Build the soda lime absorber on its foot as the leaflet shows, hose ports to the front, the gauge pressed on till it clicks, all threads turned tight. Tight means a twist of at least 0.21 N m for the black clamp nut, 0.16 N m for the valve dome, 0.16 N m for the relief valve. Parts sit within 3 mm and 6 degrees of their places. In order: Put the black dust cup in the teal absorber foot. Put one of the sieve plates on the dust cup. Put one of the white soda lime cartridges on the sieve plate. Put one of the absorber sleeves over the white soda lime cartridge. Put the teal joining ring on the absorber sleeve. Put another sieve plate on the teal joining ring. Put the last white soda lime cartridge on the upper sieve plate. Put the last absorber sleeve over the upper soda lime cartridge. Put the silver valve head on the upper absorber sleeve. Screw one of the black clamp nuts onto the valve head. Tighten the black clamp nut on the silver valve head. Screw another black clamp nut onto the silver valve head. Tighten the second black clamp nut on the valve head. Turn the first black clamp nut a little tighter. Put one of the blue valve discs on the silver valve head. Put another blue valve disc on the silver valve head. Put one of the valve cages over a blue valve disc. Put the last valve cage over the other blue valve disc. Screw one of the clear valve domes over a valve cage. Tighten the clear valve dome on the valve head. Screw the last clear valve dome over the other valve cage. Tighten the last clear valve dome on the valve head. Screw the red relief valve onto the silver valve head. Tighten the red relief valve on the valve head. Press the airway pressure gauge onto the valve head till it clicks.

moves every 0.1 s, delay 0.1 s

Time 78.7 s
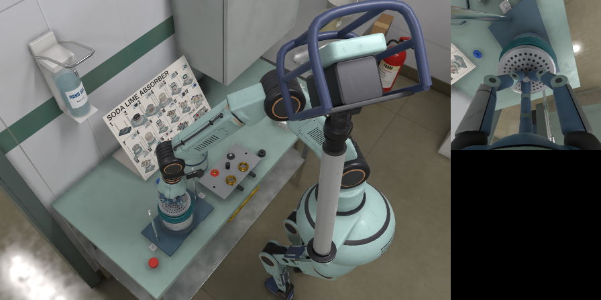C554 R458779407494600504486503401008t500488646i511507646m490506647e534672419

hold
hold
R499502501
R500504501
R500505500
R500506500
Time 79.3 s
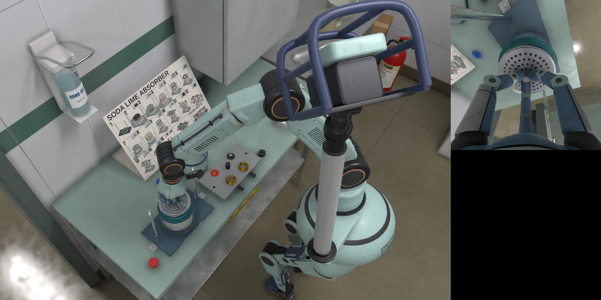C554 R458780407494600504486503401008t500488646i511507646m490506647e534673419

R500506500
R500504500
R500503500
R500503500t500513493i485490491m515490490
R500499500t500514493i484489490m517488489
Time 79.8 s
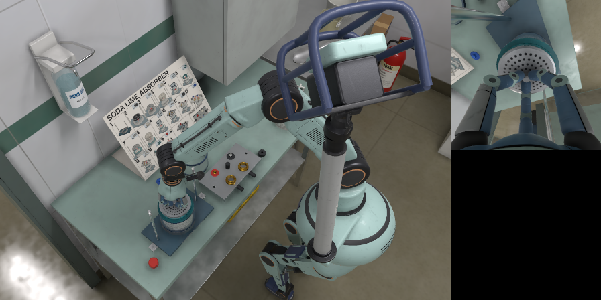C554 R458783407494600504486503401008t500488646i511507646m490506646e533673419

Rt500515492i483489489m518488488
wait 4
Rt500511494i488492492m513492492
Rt500503498i496498498m504497498
Rt500499500i501501500m499501500
Rt500497500i503502500m497502500
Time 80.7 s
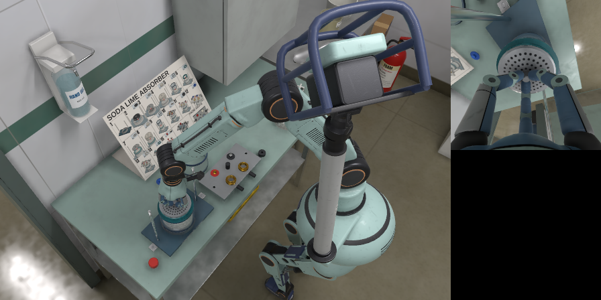C554 R458782407494600504486503401011t500487646i512507646m489506647e533673419

Rt500495500i504502500m495503500
Rt500494500i506503500m494503500
Ri503502500
Rt500498500
R500498500i500500501m499500500
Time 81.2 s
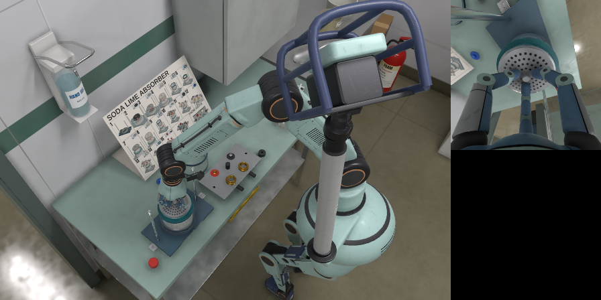C554 R458782407494600504486503401024t500480646i517510646m483510647e533673419

R500490500
R501481500t500492500i507504500m494504500
R505476499t500481500i517510500m483510500
R510475499t500471500i526515500m474515500
R519476500500501500500t500466500i531518500m469518500
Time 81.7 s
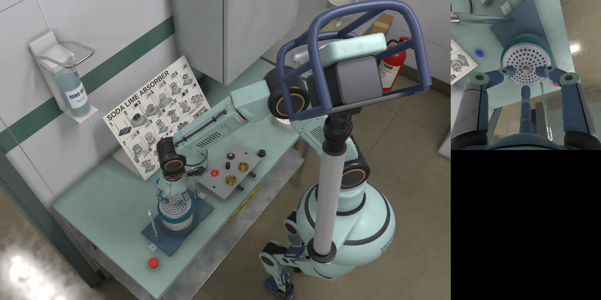C554 R460772407493600504486503401059t500461647i532519647m468519647e539669420

R528478501500502499500t500470500i527516500m473516500
R536482504500502499500m483510499
R540486509500503499500
R540492516499503499500i503501499
R537497523499503499500
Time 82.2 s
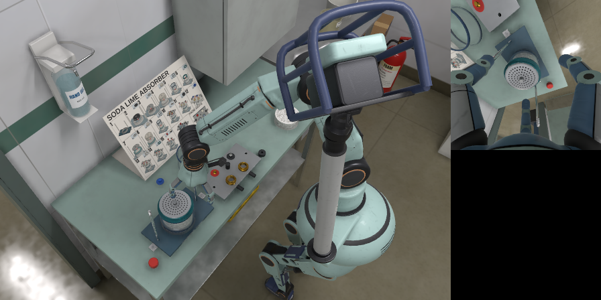C554 R479764411494600503482502402120t500432647i559534647m441534647e557659424

R536502532500504499500
R535506538500504498500
R532509542499504498500
R530511544500504499500
R529512545500504499500
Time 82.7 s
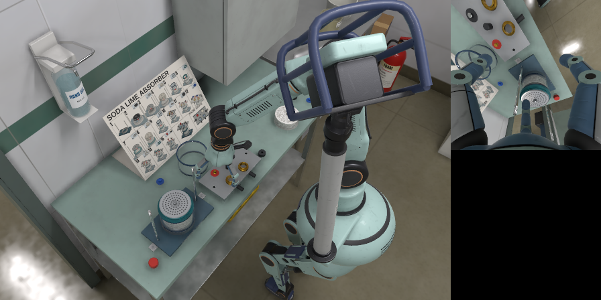C554 R498767431495600502475501403121t500431647i559534647m441534647e571655429

R529513545500504499500
R530513545500504499500
R531512545501504499500
R531511544501505499500
R532511544501505498500
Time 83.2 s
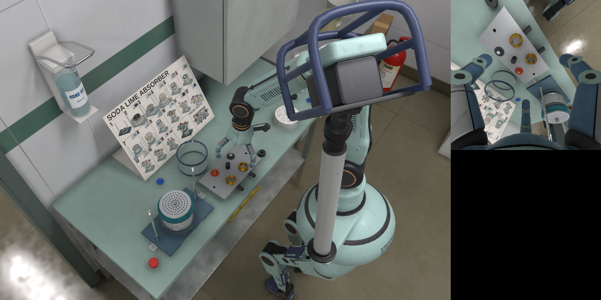C554 R515774455496600501467500406121t500431647i559534647m441534647e577654430

R532510544501504498500
R532510544500504499500
R533509545500505499500
R533508546501504498500
R532508546501504498500
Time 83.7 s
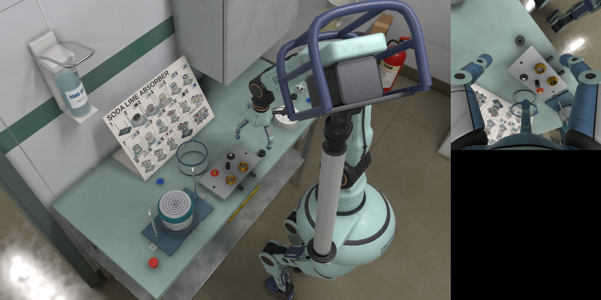C554 R533779479498600500459499409121t500431647i559534647m441534647e575655434

R531509545501504499500
R531510546501503499500
R531512546501503498500
R531514545501503498500
R531517544501503499500
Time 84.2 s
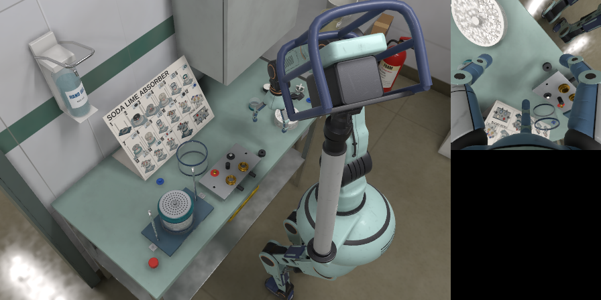C554 R550785503499600500454499411121t500431647i559534647m441534647e572659448

R530520542500503499500
R528522538500503499500
R525524533
R520524526
R513522517
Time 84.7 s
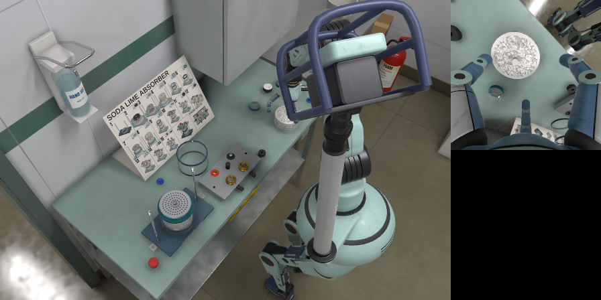C554 R565797522499600499450499413121t500431647i559534647m441534647e572668467

R508517510
R503509504
R500503501
hold
hold
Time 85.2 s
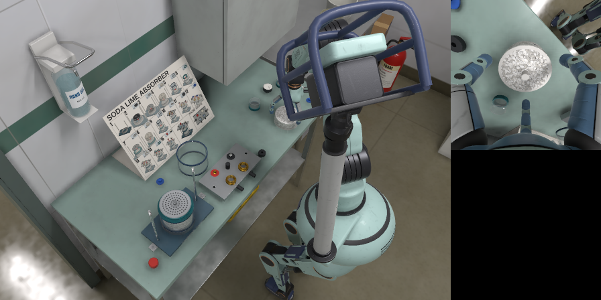C554 R567801524500600500450500413121t500431647i559534647m441534647e572671471

R500501500
R501503500
R501505500501501499500
R500505501
R500505501500500500500
R500506500
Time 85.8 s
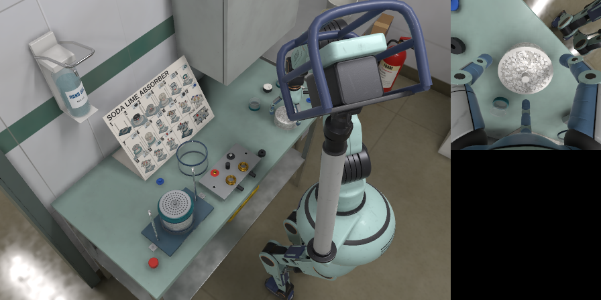C554 R567803525501600501450501414121t500431647i559534647m441534647e572672473

R500506500
R500505500
R500505500
R500506500
R500506500
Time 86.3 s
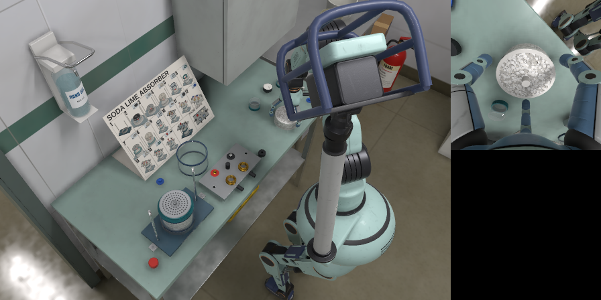C554 R567807525500600500450500414121t500431647i559534647m441534647e571674475

R500506500
R500504500
hold
hold
Rt500506500i495498500m504498500
hold
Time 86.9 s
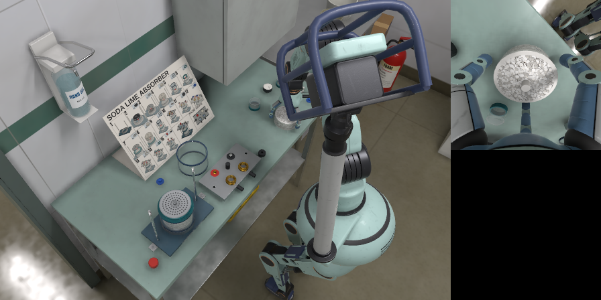C554 R567809525500600500450500414118t500433647i558534647m442534647e571675476

Ri495498500m504498500
Ri496497500m504497500
Rt500501500i496497500m504497500
Rt500502500i496497500m504497500
Rt500503500i495497500m504498500
Rt500504500i495497500m500501500
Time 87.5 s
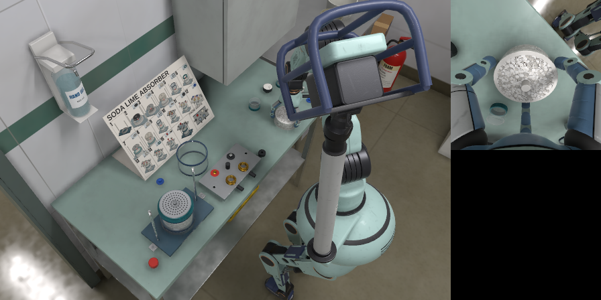C554 R567809525500600500450500414104t500438647i551529646m448530647e571675476

Ri499500500m500501500
Rt500503500
R500500500t500503500
Rt500499500m501499500
Rt500510500i485491500m515491500
Rt500522498i471483496m529483497
Rt500531495i461478490m539478492
Rt500530495
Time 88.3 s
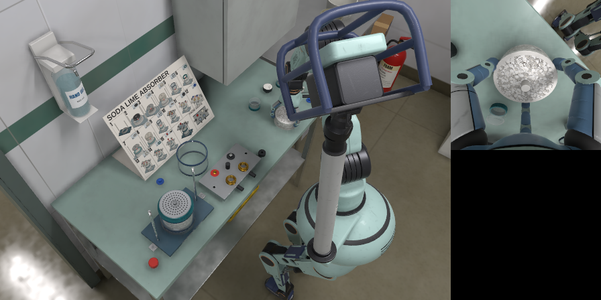C554 R567809525500600500450500414097t500444647i548527647m449529647e571675476

hold
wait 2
R499492500
R498483499
R494480495
R489481491
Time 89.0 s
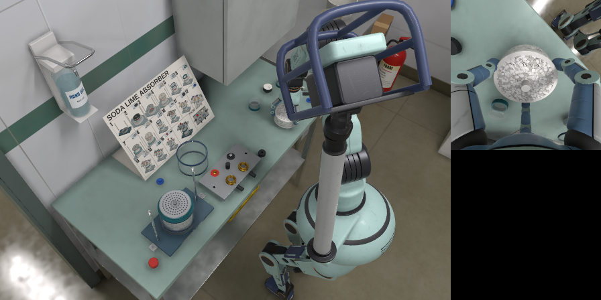C554 R566803524500600500450501414097t500444646i548528647m449529647e571672472

R480483486500499500500
R472485481
R465487475500499500500
R461489472500498500500
R458490470
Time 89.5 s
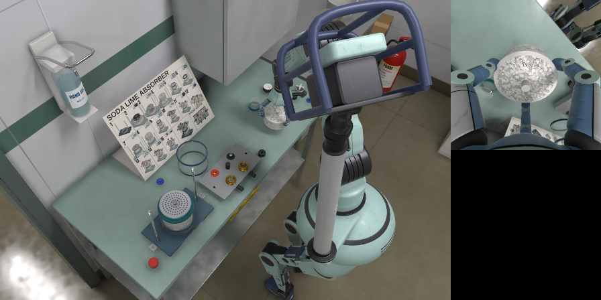C554 R550796513501600501452501413097t500444646i548528647m449529647e567666461

R457490470499498501500
R458490470499497501500
R457489470
R457488470499498501500m539480492
R458487471499497501500
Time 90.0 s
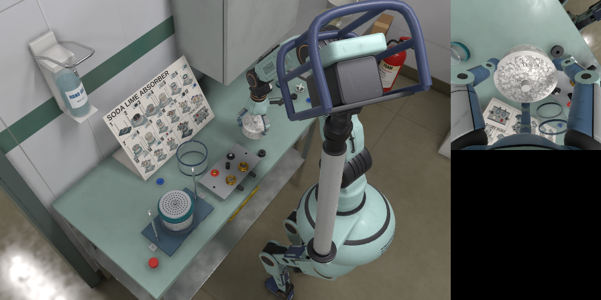C554 R526790496501600501455501411097t500444646i548528647m450529647e562663451

R458487471499497501500
R458487470499497500500
R458488470499497500500
R457488470500497501500
R458488470500497501500
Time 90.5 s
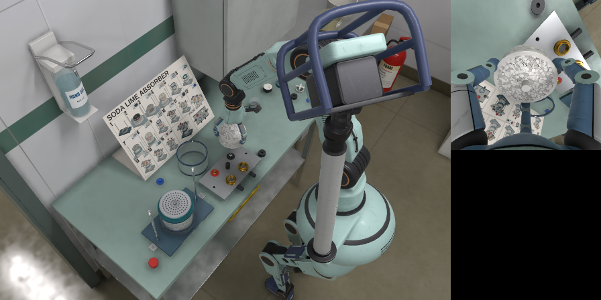C554 R503784480501600501460501408097t500444646i548528647m450529647e556663444

R458488470499497501500
R458489470499497501500
R458489470499497501500
R458490470499497501500
R457490471
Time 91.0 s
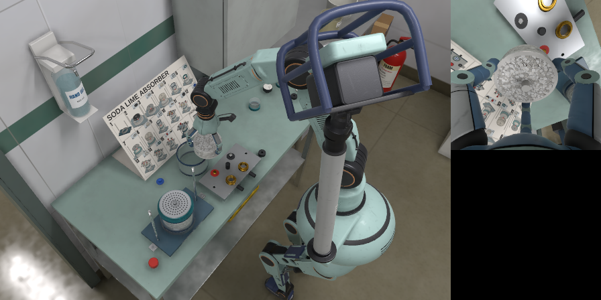C554 R480778463500600501465501406097t500444646i548528647m450529647e547666440

R457490471500497500500
R459490470500497500500
R461490467499497501500
R466490465499497501500
R474490463
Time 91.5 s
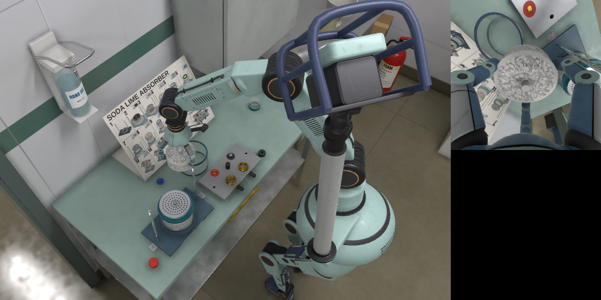C554 R458772446501600500470501405097t500444646i548528647m450529647e535673434

R483491462500498501500
R492492459
R498493455499498501500
R504495454499498500500
R508496455
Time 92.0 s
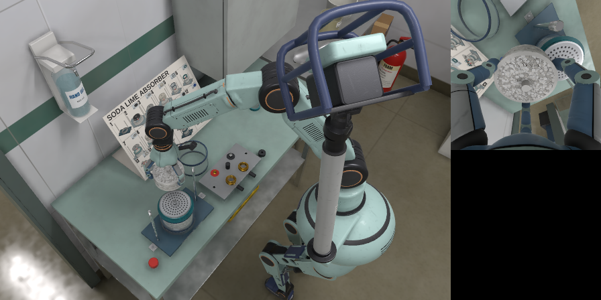C554 R454769423500600500473500404097t500444646i548528647m450529647e533673426

R510499461
R510502469
R507505479
R505507487
R503505494
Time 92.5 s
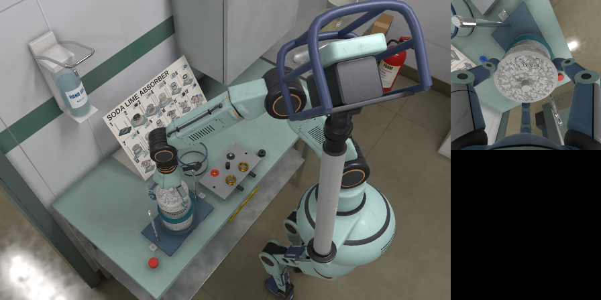C554 R458771408500600500473500404097t500444646i548528647m450529647e535672420

hold
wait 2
R500500501
R500502501
R501504501
R501505501
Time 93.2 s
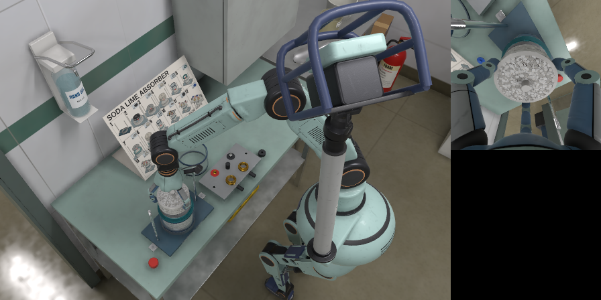C554 R458772407500600500473500404097t500444646i548528647m450529647e534672420

R500505501
R500505500
R500504500
R500504500t500528496i461480490
R501505500
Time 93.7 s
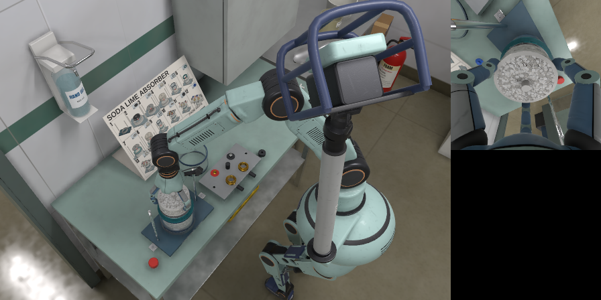C554 R458775408500600500473500404097t500444646i548528647m450529647e533673420

R501504500
R500502500
R500501500
R500501500
R500502500
R500499500
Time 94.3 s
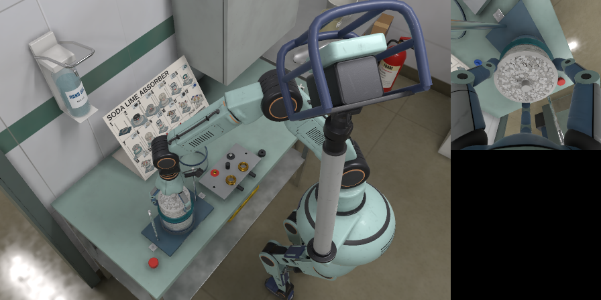C554 R458777407500600500473500404098t500444647i549528647m449530647e533673420

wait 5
R500500500t500524497i467482493m534483494
Rt500510500i486492499m514493500
Rt500499500i501500500m499500500
Rt500497500i502501500m498501500
Rt500496500i503502500m496502500
Rt500489500i509505500m491505500
Rt500491500i508505500
Rt500495500i505503500m498501500
hold
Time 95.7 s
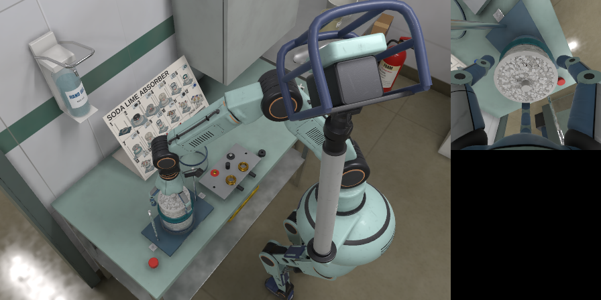C554 R458777407500600500473500404119t500433647i558533647m440535647e533673420

hold
hold
R500492500
R500483500t500497500i503502500m497502500
R501477501t500491500i508505500m492504500
R501476503t500492500i507504500m493504500
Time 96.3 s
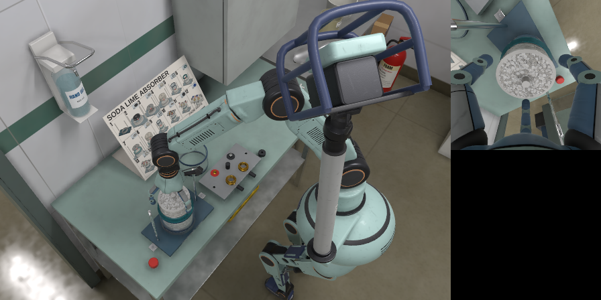C554 R458772408500600500473500404123t500431647i560535647m440535647e535671421

R503481508
R506490513
R509498520500501500500
R513503527
R517507536500502500500
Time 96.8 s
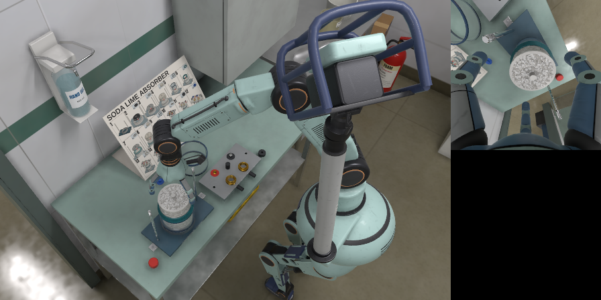C554 R462766415500600500473500404136t500424647i566538647m434538647e541668424

R520511543500503500500
R519514547501504500500
R516517549501504500500
R511521549500503500500
R507525549500503500500
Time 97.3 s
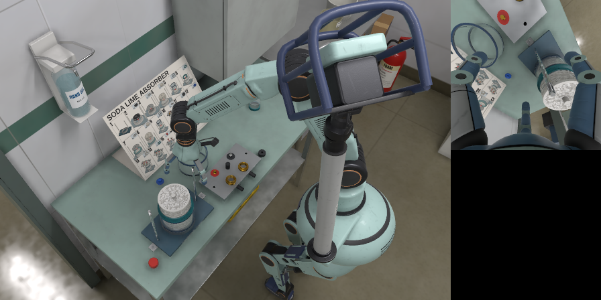C554 R471773439499600500467499406136t500424647i566538647m434538647e544666433

R502526547501503500500
R499527546501503500500
R497526540501503500500
R497523533
R498521521
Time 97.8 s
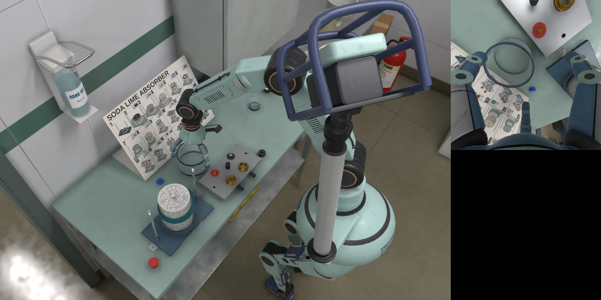C554 R472788463500600499462499407136t500424647i566538647m434538647e537674443

R499519512
R500512505
R500504501
hold
hold
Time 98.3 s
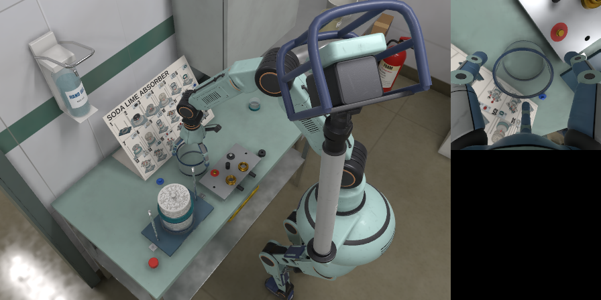C554 R471794468500600500462500407136t500424647i566538647m434538647e534677445

hold
R498501501
R496501501
R495501502
R495500502500501500500
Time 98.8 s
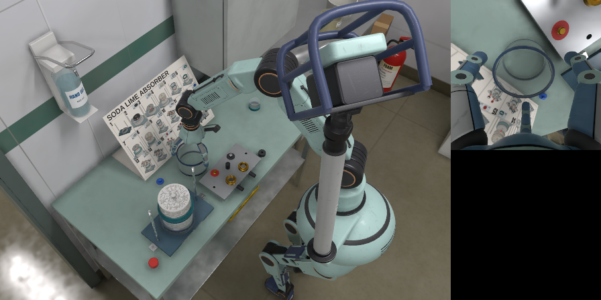C554 R470794469500600500462500407136t500424647i566538647m434538647e533678446

R495501502
R497503501
R499505500
R500506500
R501506500
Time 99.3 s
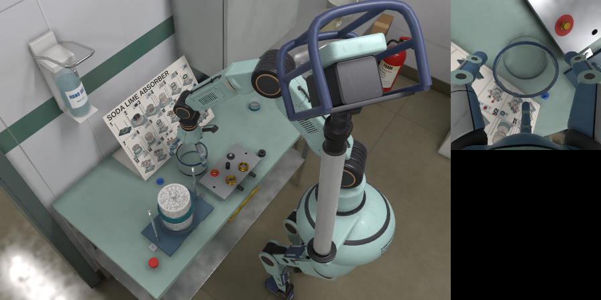C554 R469796469500600500461500408136t500424647i566538647m434538647e532679446

R500506500
R500505500
R500505500
R500506500
R500506500
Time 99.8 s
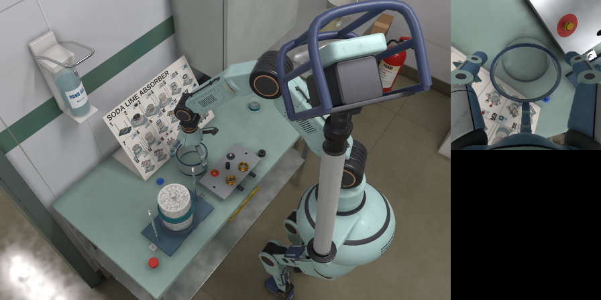C554 R469799469500600500461500408136t500424647i566538647m434538647e531681447

R500506500
R500506500
R500505500
hold
hold
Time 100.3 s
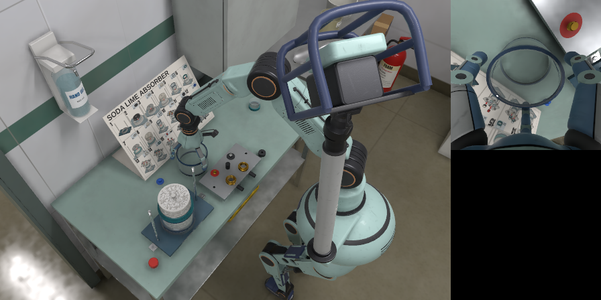C554 R469802469500600500461500408136t500424647i566538647m434538647e530682447

Rt500503500i498499500m502499500
Rt500506500i496498500m504498500
Ri496498500
Ri496498500m504498500
Rt500502500i496498500m504498500
Ri496498500
Rt500502500i497498500m504498500
Rt500503500i496498500m504498500
Rt500503500i496498500m499500500
